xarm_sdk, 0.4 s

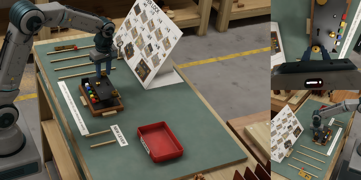R 517 103 979, 0 0 -100, -99 -15 0, 35. Base. Camera -87 -1337 2104, 37 70 -61, 90 -43 6
arm.set_servo_cartesian([516.5, 103.5, 978.9, -179.9, -0.2, -81.4])
arm.set_gripper_position(272)
base.move(0.0, 0.0, 0.0)

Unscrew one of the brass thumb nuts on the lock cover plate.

arm.set_servo_cartesian([517.3, 103.0, 978.9, -179.8, -0.2, -138.1])
